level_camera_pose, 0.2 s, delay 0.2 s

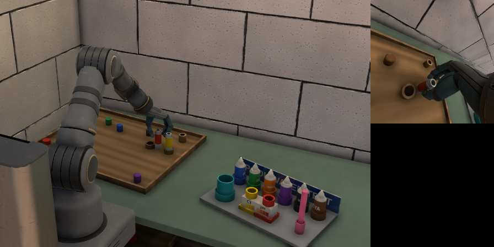R -74 766 1502, 0 100 0, 93 0 37, 27, tips 13 20 104, 20 59 105, 5 60 105. Base. Camera 1692, 1 44 90, 100 -2 0
R481692626500600500593500537027t500500500i500500500m500500500 B500500500

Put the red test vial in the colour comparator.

R481691626500600500593500537016t500505500i500493500m500492500
